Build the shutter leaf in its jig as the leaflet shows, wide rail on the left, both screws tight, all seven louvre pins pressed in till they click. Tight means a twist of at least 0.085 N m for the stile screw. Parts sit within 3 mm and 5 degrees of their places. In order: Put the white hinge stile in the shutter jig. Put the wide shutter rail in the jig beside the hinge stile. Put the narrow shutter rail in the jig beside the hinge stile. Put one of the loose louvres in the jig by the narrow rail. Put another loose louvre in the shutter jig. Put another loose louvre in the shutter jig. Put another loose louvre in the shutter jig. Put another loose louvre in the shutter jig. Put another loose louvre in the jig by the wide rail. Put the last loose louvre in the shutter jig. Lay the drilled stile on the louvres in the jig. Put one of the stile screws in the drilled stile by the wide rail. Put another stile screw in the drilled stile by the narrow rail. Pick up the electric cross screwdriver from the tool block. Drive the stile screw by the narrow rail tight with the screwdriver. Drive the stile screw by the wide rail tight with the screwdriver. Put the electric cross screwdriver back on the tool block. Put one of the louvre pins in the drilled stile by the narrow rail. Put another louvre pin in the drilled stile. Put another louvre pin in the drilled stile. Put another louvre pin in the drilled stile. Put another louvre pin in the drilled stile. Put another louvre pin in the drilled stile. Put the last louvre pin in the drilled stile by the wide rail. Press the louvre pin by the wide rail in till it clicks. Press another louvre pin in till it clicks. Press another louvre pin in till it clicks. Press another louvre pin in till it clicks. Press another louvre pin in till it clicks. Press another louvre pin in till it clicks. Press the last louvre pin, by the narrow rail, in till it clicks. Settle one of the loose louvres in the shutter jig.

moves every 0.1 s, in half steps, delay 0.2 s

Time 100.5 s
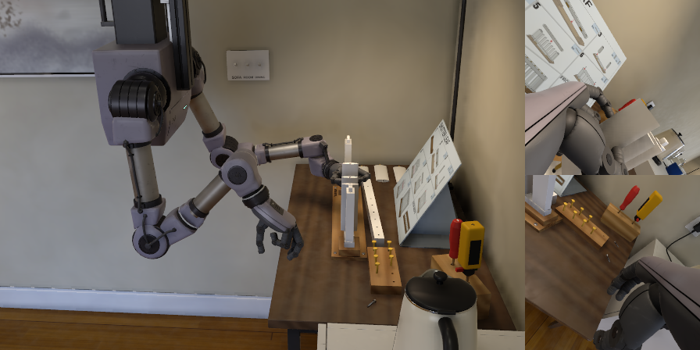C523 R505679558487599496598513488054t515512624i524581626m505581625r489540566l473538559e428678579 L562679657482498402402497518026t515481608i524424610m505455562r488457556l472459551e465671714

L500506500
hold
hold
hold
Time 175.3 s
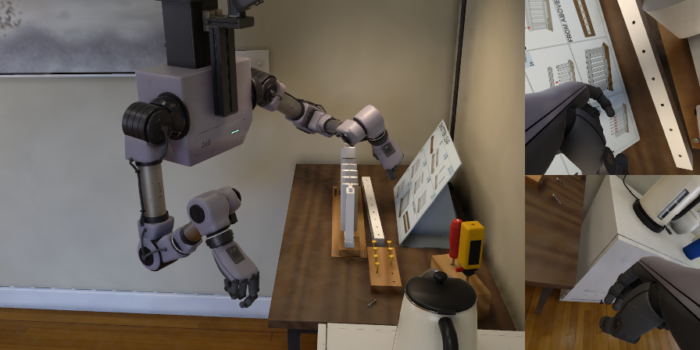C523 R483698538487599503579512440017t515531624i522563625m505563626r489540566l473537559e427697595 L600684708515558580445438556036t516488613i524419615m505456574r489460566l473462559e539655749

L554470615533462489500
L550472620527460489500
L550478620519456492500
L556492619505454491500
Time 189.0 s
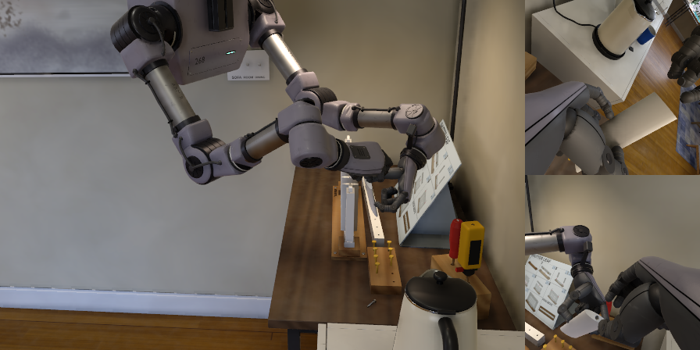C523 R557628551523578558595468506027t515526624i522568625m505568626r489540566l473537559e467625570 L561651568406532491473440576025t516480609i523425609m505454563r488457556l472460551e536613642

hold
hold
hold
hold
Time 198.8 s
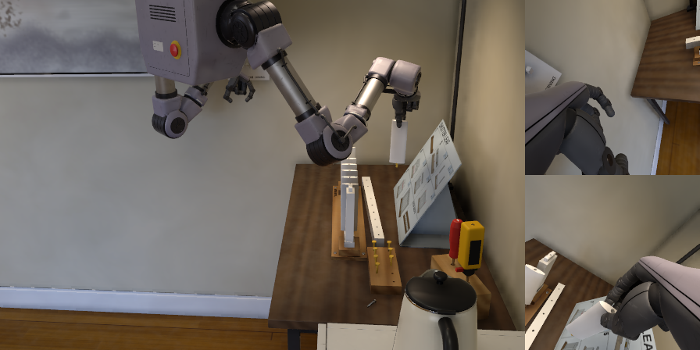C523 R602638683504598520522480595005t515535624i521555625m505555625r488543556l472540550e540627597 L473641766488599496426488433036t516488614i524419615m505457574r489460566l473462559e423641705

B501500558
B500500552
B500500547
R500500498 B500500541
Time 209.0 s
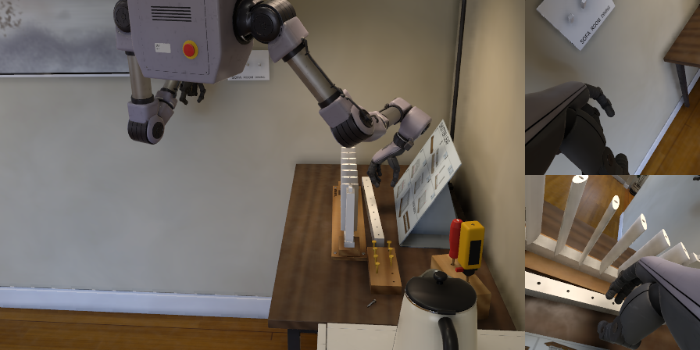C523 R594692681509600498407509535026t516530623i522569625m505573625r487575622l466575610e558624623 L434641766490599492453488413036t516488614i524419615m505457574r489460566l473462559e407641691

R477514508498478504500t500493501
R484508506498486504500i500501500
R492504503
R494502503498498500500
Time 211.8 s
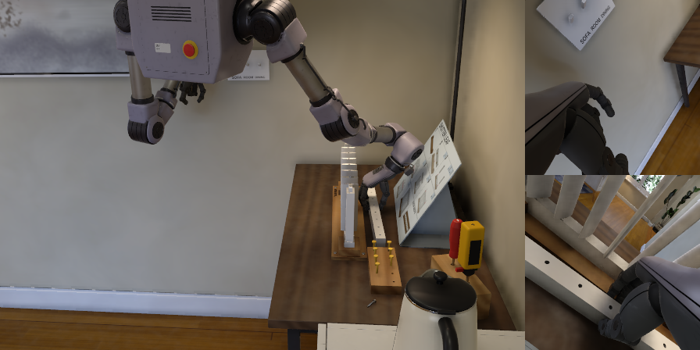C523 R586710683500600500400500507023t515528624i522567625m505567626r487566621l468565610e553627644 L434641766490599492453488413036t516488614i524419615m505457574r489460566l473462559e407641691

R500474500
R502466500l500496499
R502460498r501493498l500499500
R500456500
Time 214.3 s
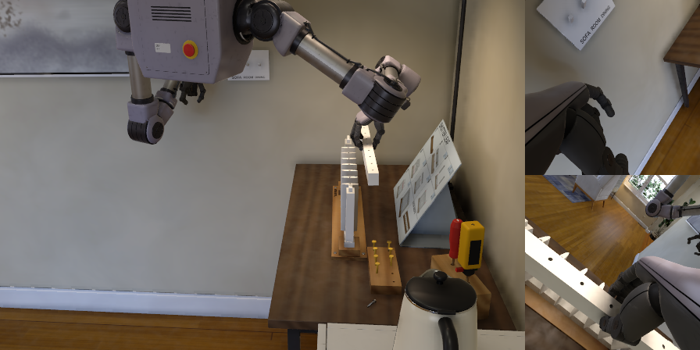C523 R576653674500600504400500504021t515530624i522567625m505567626r488566621l469561609e574597600 L434641766490599492453488413036t516488614i524419615m505457574r489460566l473462559e406641691

R471524495l497501501
R490524499l497500500
R500518500500502500500t505542478l498498500
R502512500r501492497l498498500
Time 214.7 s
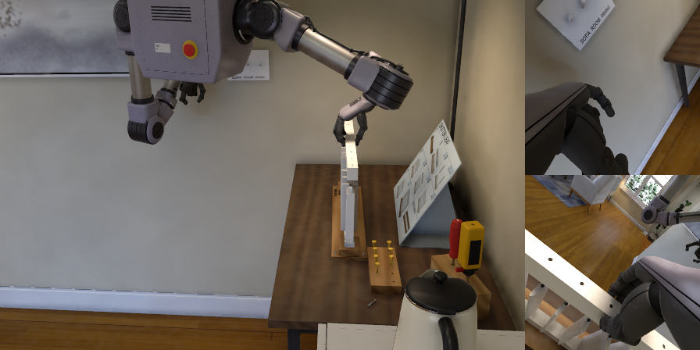C523 R564651672498600502400498506021t515530624i522567625m505567626r488566622l469563609e575591595 L434641766489599492453488413036t516488614i524419615m505457574r489460566l473462559e407641691

Rl497499500
R500500502l497498500
Rl497499500
Rl497499500
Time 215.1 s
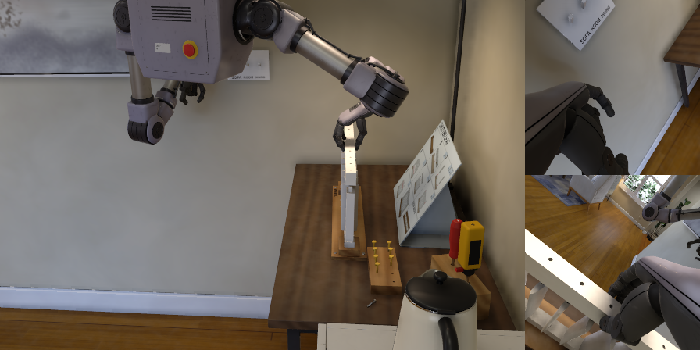C523 R564654672498600502400498507021t515530624i522567625m505566625r488566621l469563609e573595595 L434641766490599492453488413036t516488614i524419615m505457574r489460566l473462559e407641691

Rl497499500
R500502502l497499500
R500504502l497499500
R500506502l497499500
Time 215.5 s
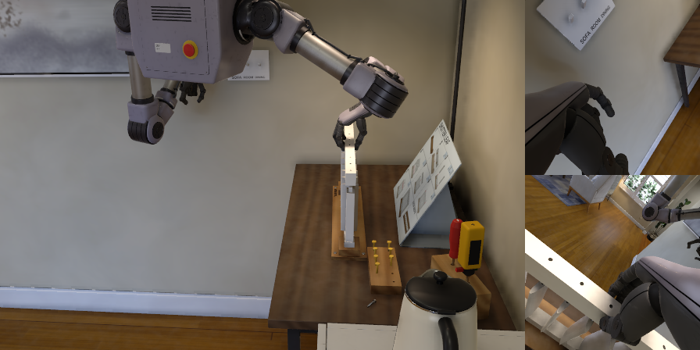C523 R564654672498600502400498507021t515530624i522567625m505566625r488566621l469562609e573596595 L434641766490599492453488413036t516488614i524419615m505457574r489460566l473462559e407641691

R500508500l497499500
R500504500498500500500l497499500
Rl497499500
Rl497499500
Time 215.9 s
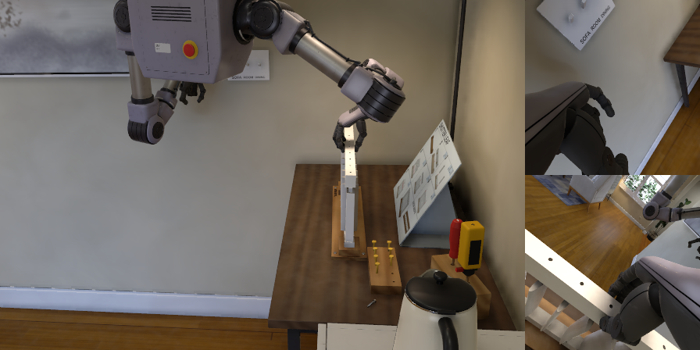C523 R564656672498600502400498507021t515530624i522567625m505566625r488566621l469562609e571598596 L434641766490599492453488413036t516488614i524419615m505457574r489460566l473462559e407641691

Rl497499500
R500500500m500483492l497499500
R500502502l497499500
R500502502500498498500l497499500
R502504500l496499500
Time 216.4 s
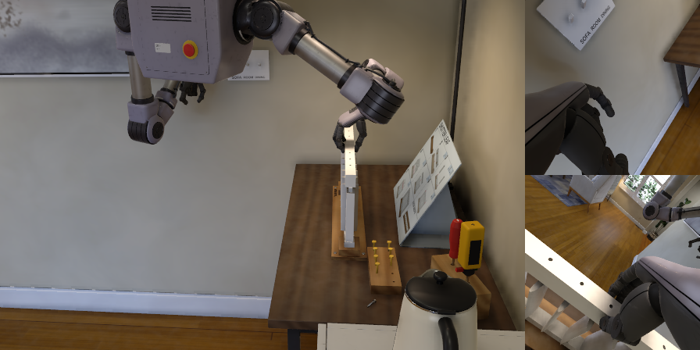C523 R564656672498600501400498507021t515530624i522567625m505566625r488566621l469562609e571599596 L434641766490599492453488413036t516488614i524419615m505457574r489460566l473462559e407641691

R500506500l496499500
R500508500l496499500
R500508500l496499500
R500510500l496499500
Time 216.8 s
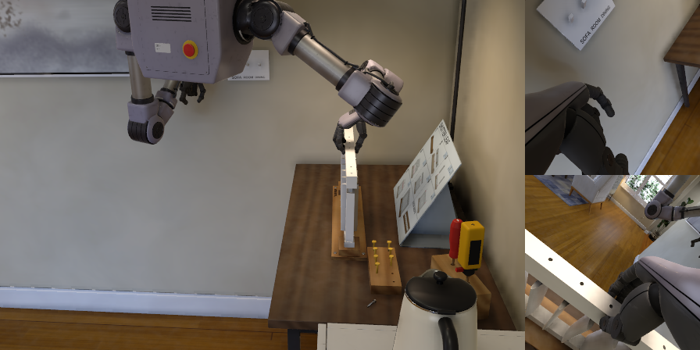C523 R564657672499600501400499506021t515530624i522567625m505566625r488566621l469563609e569601597 L434641766490599492453488413036t516488614i524419615m505457574r489460566l473462559e407641691

R500510500l496499500
R500510500l496499500
R502510500l496499500
R500508500l496499500
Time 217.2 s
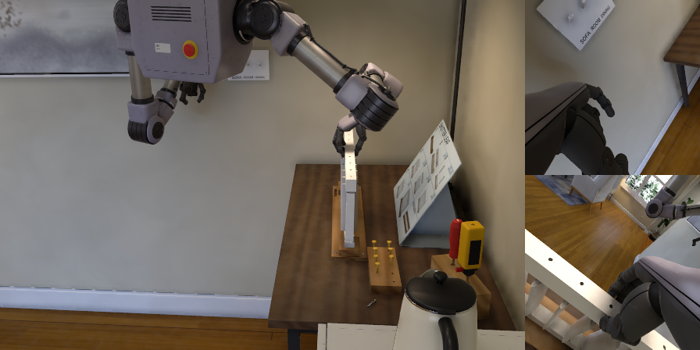C523 R564659672499600501400499506021t515530624i522567625m505566625r488566621l469563609e568604597 L434641766489599492453488413036t516488614i524419615m505457574r489460566l473462559e407641691

Rl496499500
Rl496499500
Rl496499500
Rt504541480i498478492m500484493l497500500
R500502500t502521493i499489497m500492497r500497499l498500500
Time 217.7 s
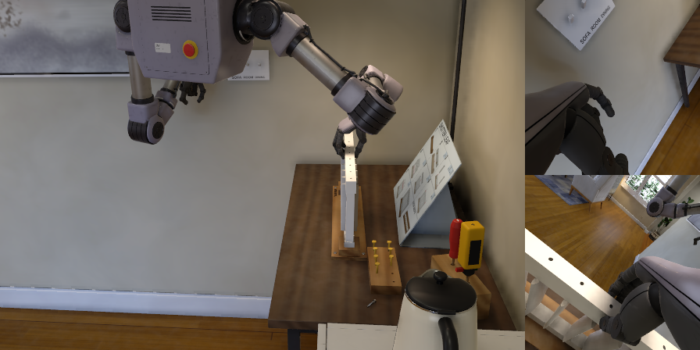C523 R564661672499600501400499506021t515530624i522567625m505566625r488566621l469563609e566606598 L434641766490599492453488413036t516488614i524419615m505457574r489460566l473462559e407641691

Rt500499500i500500501m500499500r500500501
Ri500501500m500501500r500501500
Rl500501500
Rt500501500i500501500m500501500r500501499l500502500
Rt500500499i500501500m500502500r500502500l499503500
Rt500495500i501505500m500505500r500505500l499506500
Rt500489500i501510500m500509500r499509500l498510500
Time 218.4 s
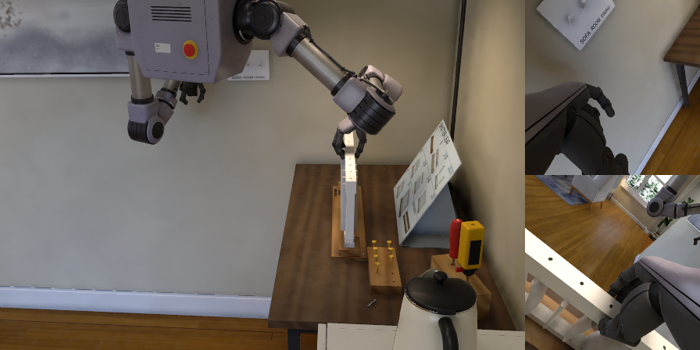C523 R564661673499600501400499506026t515527624i522569625m505568626r487567621l468564609e566606598 L434641766490599492453488413036t516488614i524419615m505457574r489460566l473462559e407641691

Ri501510500r499508500l498510500
Ri500505500m500504500
Rt500498500
Ri500498500
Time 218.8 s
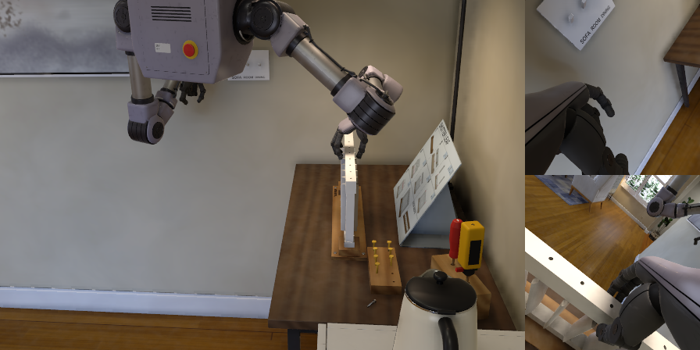C523 R564661672499600501400499506043t515519624i523578625m505576626r487575621l466574609e566606598 L434641766490599492453488413036t516488614i524419615m505457574r489460566l473462559e407641691

R500488500i500497500
R500468500t500501500
R500450502498504498500
R499438506496512498500
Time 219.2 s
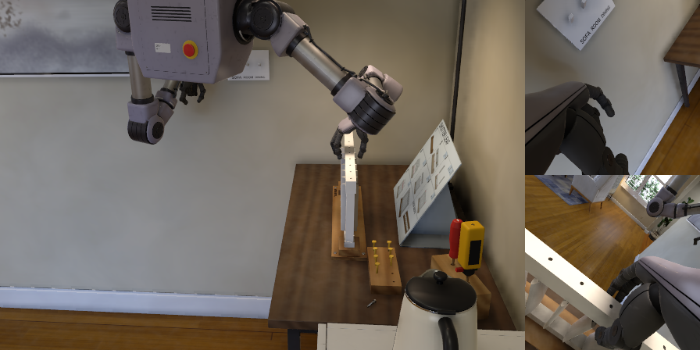C523 R564660673499600501400499506046t515517624i523578625m505577626r487577621l466576609e567605597 L434641766490599492453488413036t516488614i524419615m505457574r489460566l473462559e407641691

R496442517491524495500
R495460529487538491500
R492478543487548491500
R491492549489552491500
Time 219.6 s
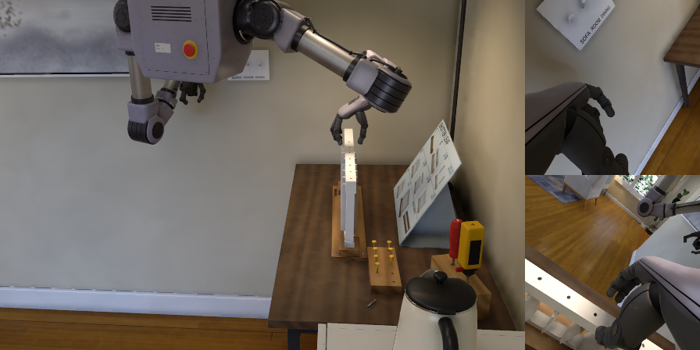C523 R564649674502600497401502515044t515517624i523576625m505577626r487577621l466576609e575592596 L434641766490599492453488413036t516488614i524419615m505457574r489460566l473462559e406641691

R491498553493556491500
R491502555497558490500
R491504551499556490500
R491504547499556490500
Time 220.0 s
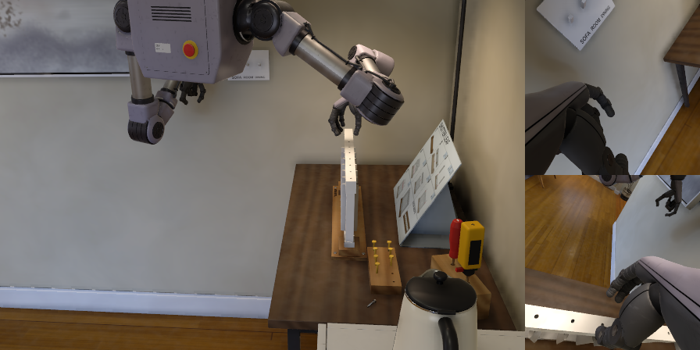C523 R563646683505599488414511550044t515517624i523576625m505577626r487577621l466576609e570603600 L434641766489599492453488413036t516488614i524419615m505457574r489460566l473462559e407641691

R492502543499556492500
R494498537501556492500
R495498529499558492500
R496498522499558492500
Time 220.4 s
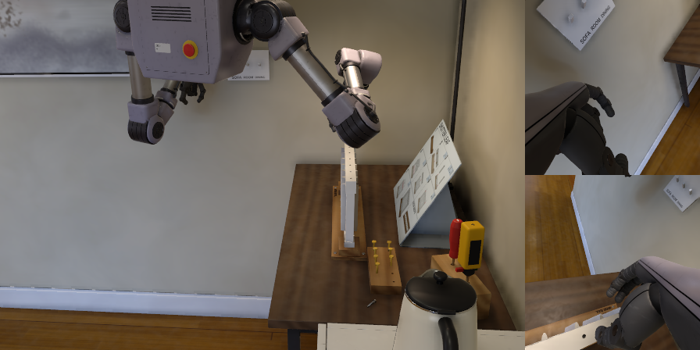C523 R561646693506599484442516580044t515517624i523576625m505577626r487577621l466576609e558620608 L434641766489599492453488413036t516488614i524419615m505457574r489460566l473462559e407641691

R500498518499556494500
R503496512501556494500
R503494506501556494500
R502494502501556494500
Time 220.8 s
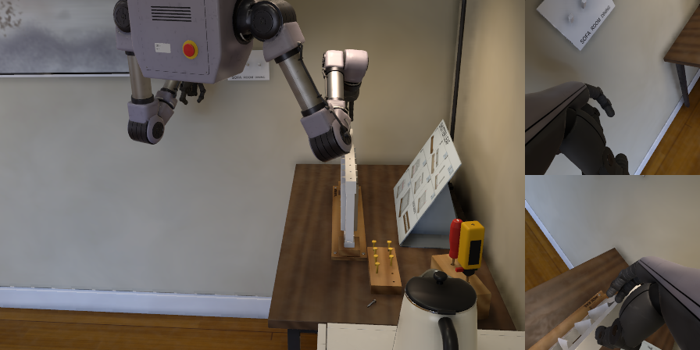C523 R560646699503598483481518597044t515517624i523576625m505577626r487577621l466576609e541632618 L434641766489599492453488413036t516488614i524419615m505457574r489460566l473462559e407641691

R502492498501554494500
R501488494501550494500
R501488492503542494500
R499488492504534496500
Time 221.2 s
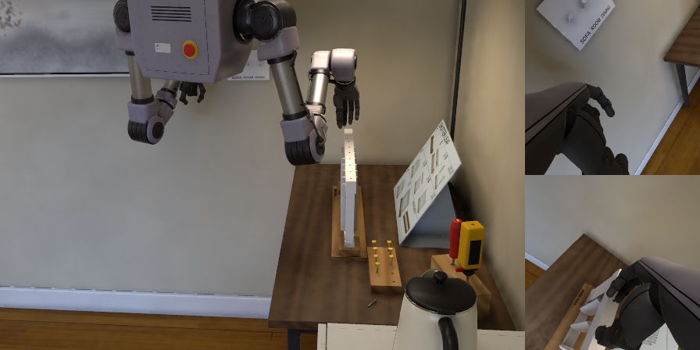C523 R561644700499599484522516596044t515517624i523576625m505577626r487577621l466576609e525639627 L434641766489599492453488413036t516488614i524419615m505457574r489460566l473462559e407641691

R499492492502522496500
R500496496500510498500
hold
hold
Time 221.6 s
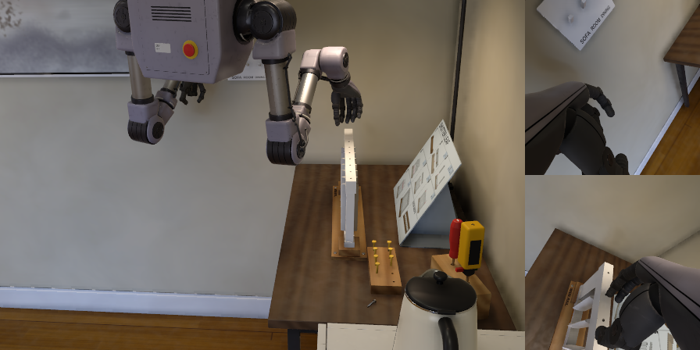C523 R561641698498599487547512588044t515517624i523576625m505577626r487577621l466576609e513640633 L434641766489599492453488413036t516488614i524419615m505457574r489460566l473462559e407641691

hold
B500500499
B499499495
B497497488
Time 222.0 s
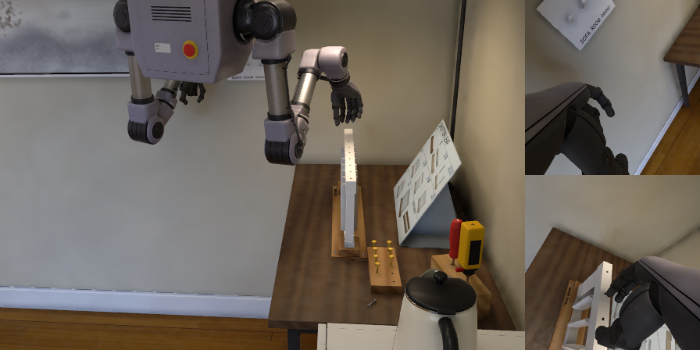C523 R561641698498599487548512587044t515517624i523576625m505577626r487577621l466576609e513641634 L434641766490599492453488413036t516488614i524419615m505457574r489460566l473462559e407641691

B496496481
B495494475
B493493469
R502500500 B491493463
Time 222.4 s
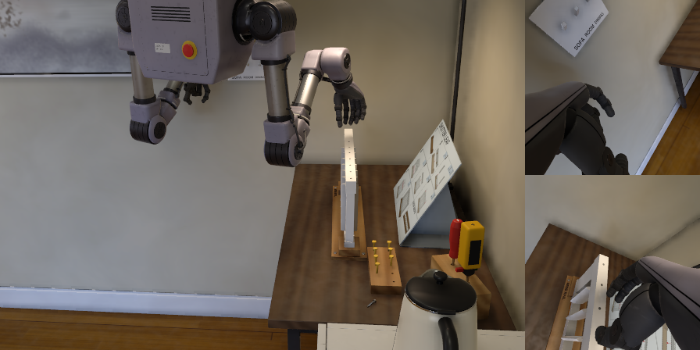C523 R563641692498599487551513585044t515517624i523576625m505577626r487577621l466576609e513641631 L439641765489599492449488415036t516488614i524419615m505457574r489460566l473462559e408641691

B489494458
B488494452
B487493446
B486491443
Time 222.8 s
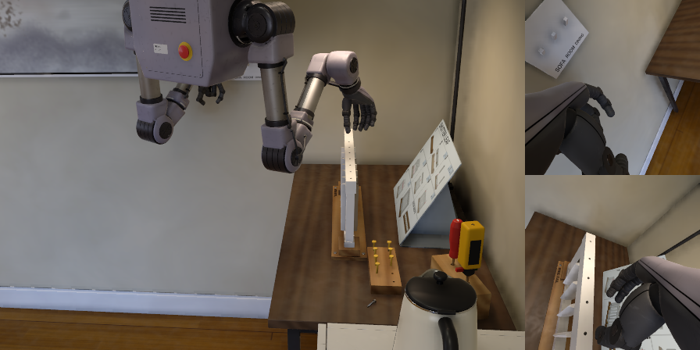C523 R567641675496599487560512579044t515517624i523576625m505577626r487577621l466576609e511641620 L452641761488599493440488421036t516488614i524419615m505457574r489460566l473462559e413641691

B484490438
B483488432
B483486428
B484485426
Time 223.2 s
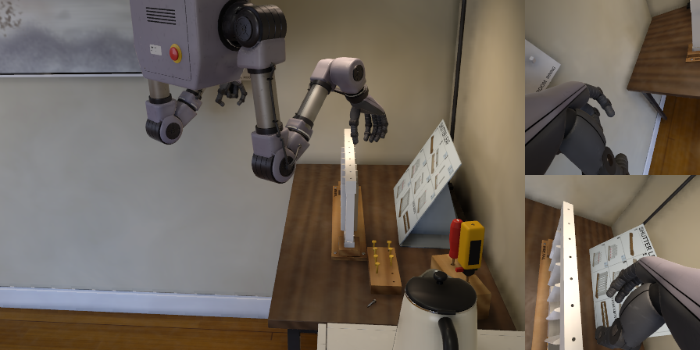C523 R570641647494599488573512567044t515517624i523576625m505577626r487577621l466576609e505641604 L472641752487599496427488433036t516488614i524419615m505457574r489460566l473462559e421641690

B483484423
B482484420
B481483417
B481483416
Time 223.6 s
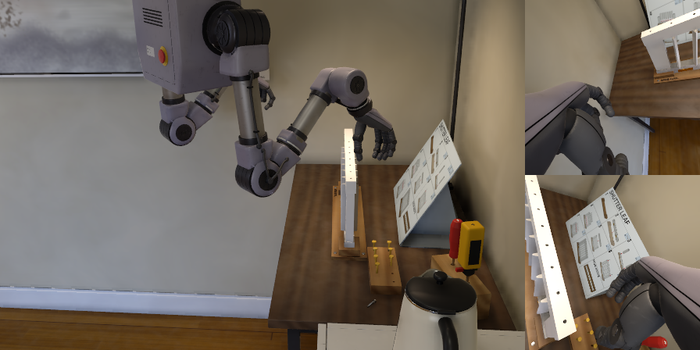C523 R568641612492599490586512549044t515517624i523576625m505577626r487577621l466576609e495640584 L496641736486599499414488451036t516488614i524419615m505457574r489460566l473462559e432641687

B481483414
B481483413
B481483413
B480482413
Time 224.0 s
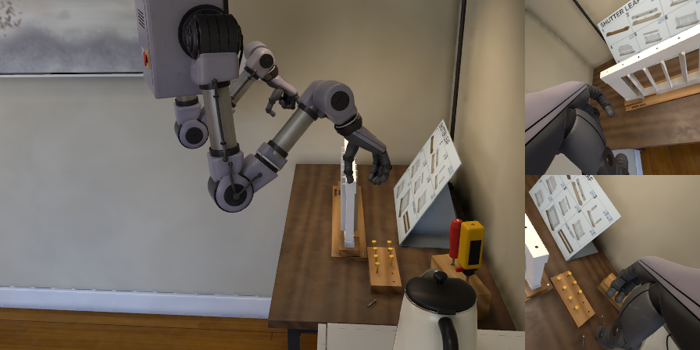C523 R556641573489599492596512526044t515517624i523576625m505577626r487577621l466576609e479640564 L517641711486599502404487474036t516488614i524419615m505457574r489460566l473462559e443641680

B480482414
B480482413
B482484417
B482484418
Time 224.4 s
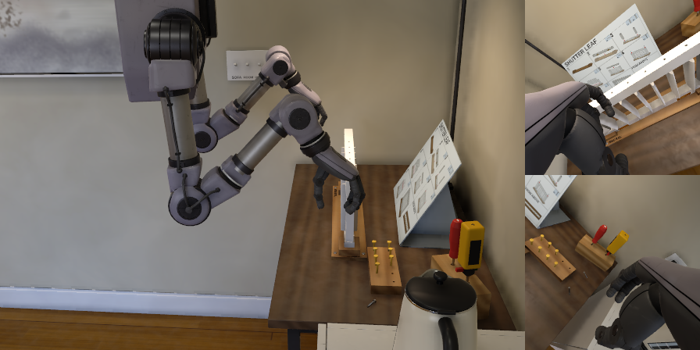C523 R534641537488599495599512500044t515517624i523576625m505577626r487577621l466576609e458640549 L533641681487599505401487499036t516488614i524419615m505457574r489460566l473462559e453641670

B482484418
B482484422
B483485426
B484485428
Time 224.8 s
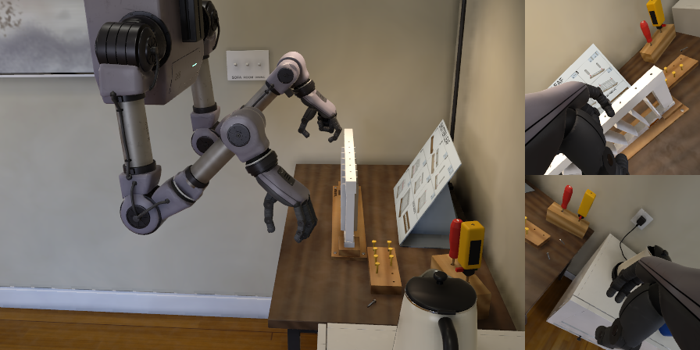C523 R506641510487599498596512476044t515517624i523576625m505577626r487577621l466576609e435640540 L539641650489599508404487523036t516488614i524419615m505457574r489460566l473462559e460641658

B485486432
B487487437
B487488441
B488489446
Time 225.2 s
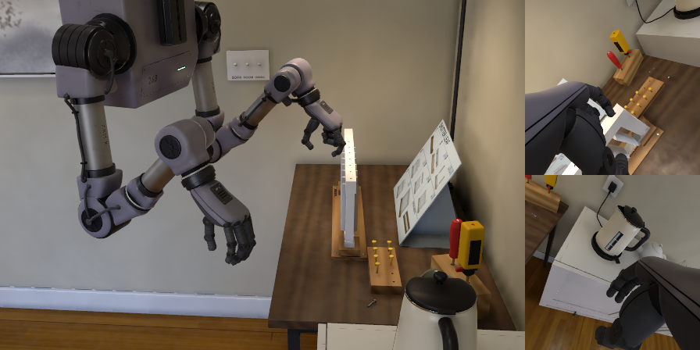C523 R478641493487599501589512457044t515517624i523576625m505577626r487577621l466576609e413640537 L539641623491599510411487543036t516488614i524419615m505457574r489460566l473462559e463641647

B489490451
B491491456
B492492462
B493493467
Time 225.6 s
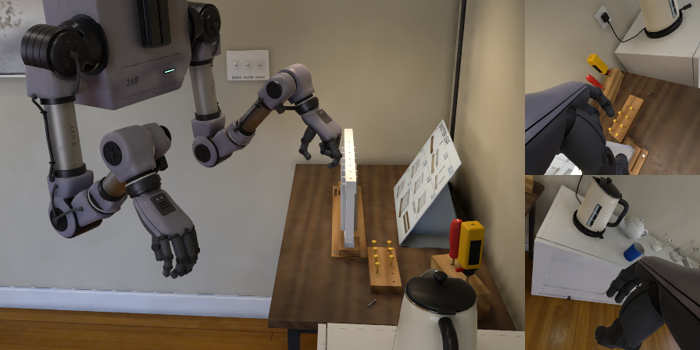C523 R454641484487599503582512443044t515517624i523576625m505577626r487577621l466576609e397641538 L535641603493599512418487556036t516488614i524419615m505457574r489460566l473462559e463641639

B494494473
B496495480
B497497486
B498498492
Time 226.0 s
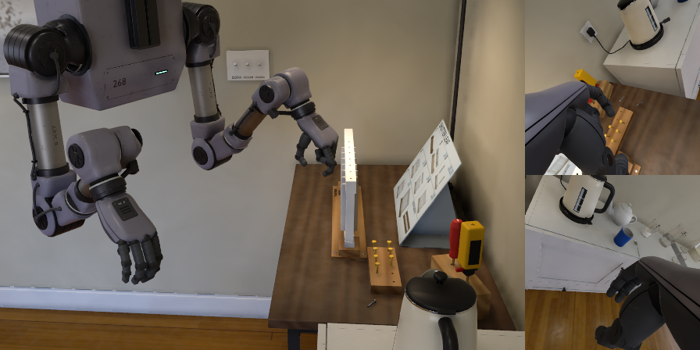C523 R440641481487599504576512436044t515517624i523576625m505577626r487577621l466576609e387641540 L531641592494599512424488564036t516488614i524419615m505457574r489460566l473462559e463641633

hold
hold
hold
hold
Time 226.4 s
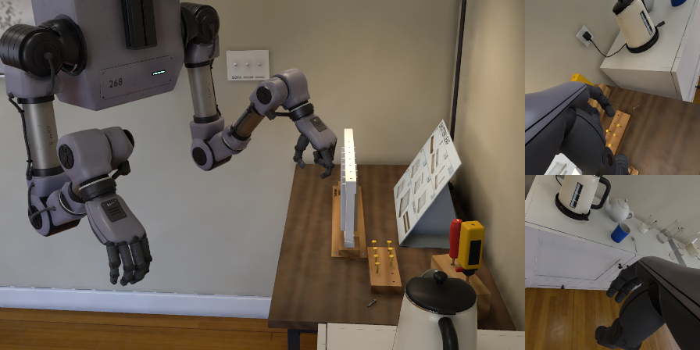C523 R436641480487599505575512435044t515517624i523576625m505577626r487577621l466576609e384641541 L530641589494599512425488565036t516488614i524419615m505457574r489460566l473462559e463641632

hold
L517520490500498500500t500497496i500503496
L536542478500494500500t500494495i500507495
L543562468498490500500t500491496i499509496
L544576459498488500500t500490498i499510499
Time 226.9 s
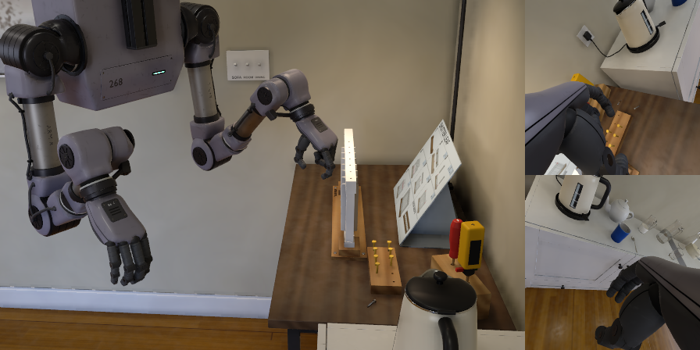C523 R437641480487599505575513435044t515517624i523576625m505577626r487577621l466576609e384641540 L532643589494599512425488565035t516488613i524420614m505457574r489460566l473462559e463641632

L548590455498486498500t500490499i499511500
L549598451498484496500t500490500i500505500
L549602451498484496500i500505500
L549602449495484494500t500503499i500503498
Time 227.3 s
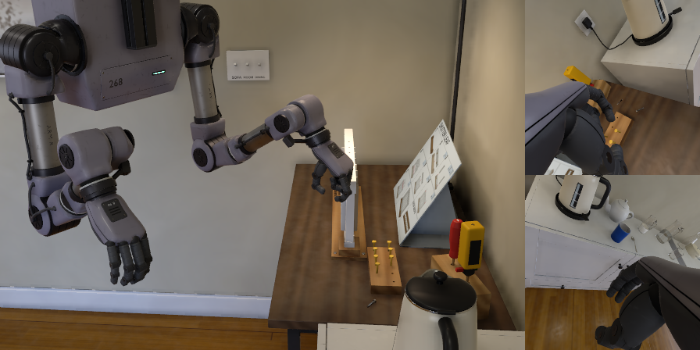C523 R437641480487599504575512435044t515517624i523576625m505577626r487577621l466576609e384641541 L541658580492599511420488558017t516476609i523432610m505457574r489460566l473462559e464640628

L551604447495484492500t501495496i499513494m500500498r500500498l500500498
L547602449495486490500t500504500i500501500m500499500r500500501l500500501
L545600451493488491500t500499501m500500501r500500501l500500501
L542592456493490491500t500500501i500498502m500500501r500500501l500500501
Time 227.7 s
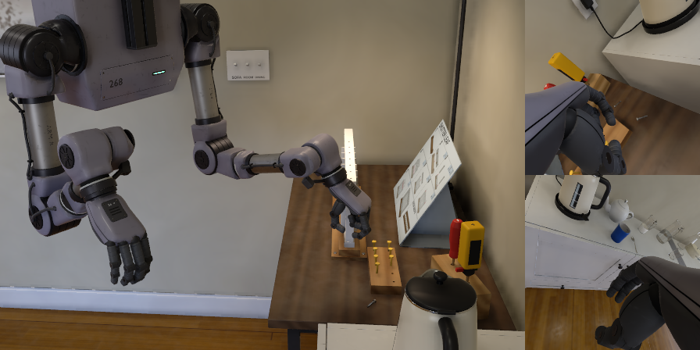C523 R437641480487599504575512435044t515517624i523576625m505577626r487577621l466576609e384641541 L552680570494600508413491549009t516472608i522439608m505457574r489460566l473462559e466640621

L537576464493492493500t501489496i499510495m500500498r500500497l500500498
L527562471493494495500t499498500i500499500m500499500r500500499l500501500
L518542480494496497500t499501501m500500501l500500501
L513528487r500500502l500500501
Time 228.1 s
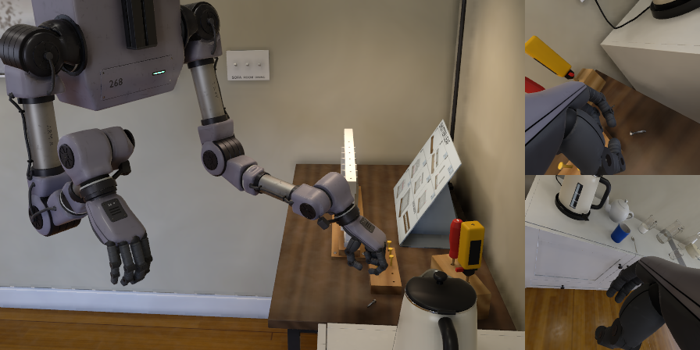C523 R437641480487599504575512435044t515517624i523576625m505577626r487577621l466576609e384641541 L561699561498600503409497542005t516469607i522442608m505456574r489460566l473462559e473638613

L509516493r500500501
L506510495498500498500
L502504498
hold
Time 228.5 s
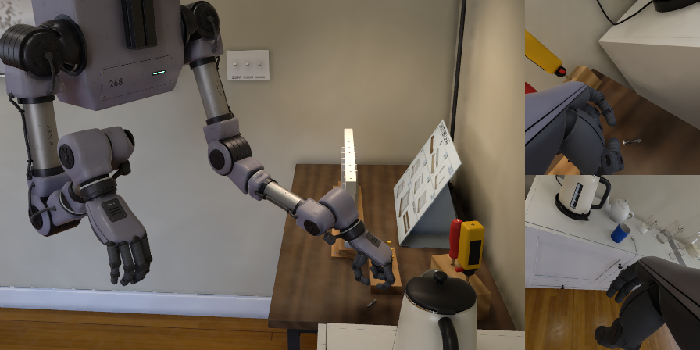C523 R437641480487599504575512435044t515517624i523576625m505577626r487577621l466576609e384641541 L564706558499600501409499541007t515469608i522438609m505456575r489460566l473462560e477636610

hold
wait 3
L500500502
hold
hold
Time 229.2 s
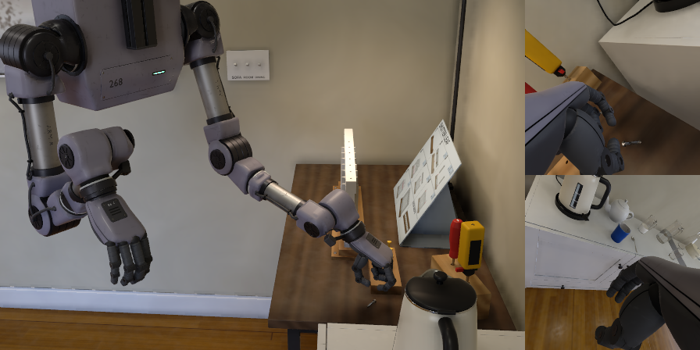C523 R437641480487599505575512435044t515517624i523576625m505577626r487577621l466576609e384641540 L564707557500600500409500541008t515470608i522438609m505456575r489460566l473462560e477636610

hold
L500512500
L500528500
L500536500
L500538500
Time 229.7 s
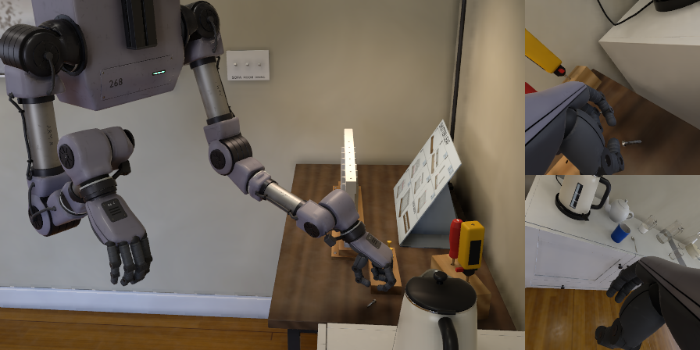C523 R437641480487599505575512435044t515517624i523576625m505577626r487577621l466576609e384641540 L565708557500600500409500541008t515470608i522438609m505456575r489460566l473462560e477636610

L500534500
L502530500
L500524500
L500518500
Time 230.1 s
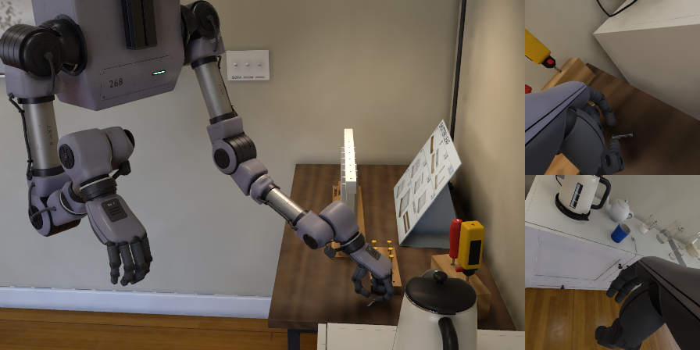C523 R437641480487599505575512435044t515517624i523576625m505577626r487577621l466576609e384641540 L565715557500600500409500541008t515470608i522438609m505456575r489460566l473462559e480635608

L500508500
hold
Li500500501
hold
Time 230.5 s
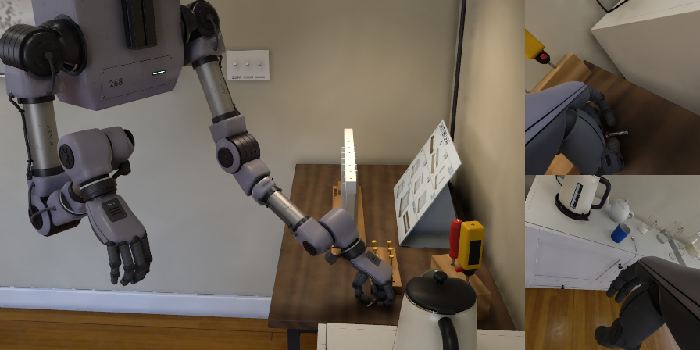C523 R437641480487599505575512435044t515517624i523576625m505577626r487577621l466576609e384640541 L565719557500600500409500541008t515470608i522438609m505456575r489460566l473462559e482634606

Lt500497501i500501501
Lt500495500i499504500
Li499505500
L496504502t500497500i499505500
Li499505500
Lt500498500i499504500
